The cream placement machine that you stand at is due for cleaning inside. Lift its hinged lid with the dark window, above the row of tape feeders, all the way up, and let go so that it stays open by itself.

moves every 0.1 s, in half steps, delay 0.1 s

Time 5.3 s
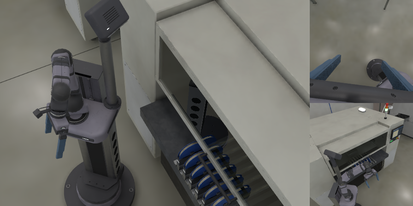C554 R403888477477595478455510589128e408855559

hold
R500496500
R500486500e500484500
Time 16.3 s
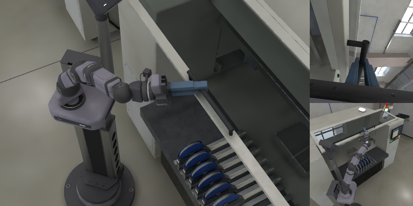C554 R546788474598482496482402492015e434837528

hold
hold
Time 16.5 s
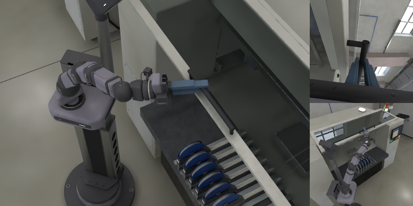C554 R547787474598482496481402492015e435837527

R506494497504500499514
hold
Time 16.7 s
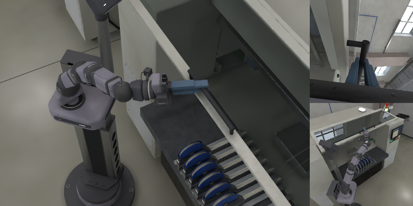C554 R547787474598482496481402492015e435837528

hold
R500500500
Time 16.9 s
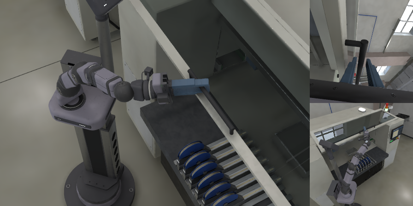C554 R548787474598481496481402490029e435838527

R485502495
R465506483
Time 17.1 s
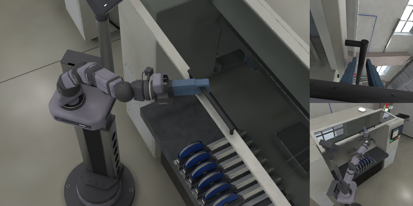C554 R547787474598481496481402490029e435838527

R439514469
R415520458
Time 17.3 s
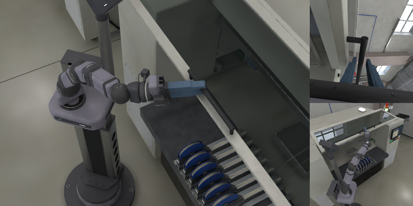C554 R543788471598481496481402490029e433837528

R408520457500500500540
R421518461500500500540
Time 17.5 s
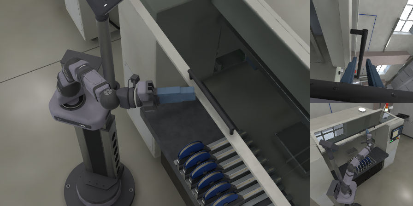C554 R533790467598481496481402490029e428834529

R439516469500500500533
R457512477
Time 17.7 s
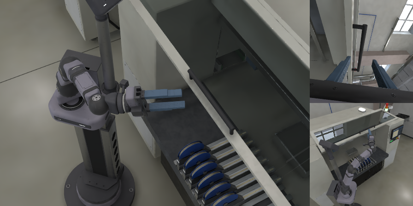C554 R525792463598481496481402490069e424833529

R472506488
R487502495
